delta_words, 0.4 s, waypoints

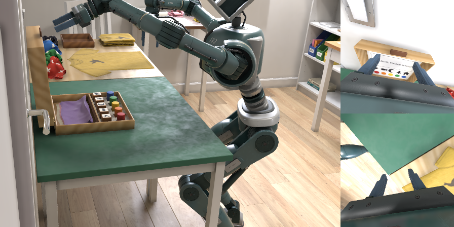R -63 572 2099, -1 100 -1, -100 -1 5, 58. L -393 387 1603, -87 42 -27, -30 -1 95, 90. Base. Camera 1525, 2 41 91, 100 -6 0

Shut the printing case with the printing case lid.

R near 1 tipaway 0 L near 1 tipaway 0 B500500495
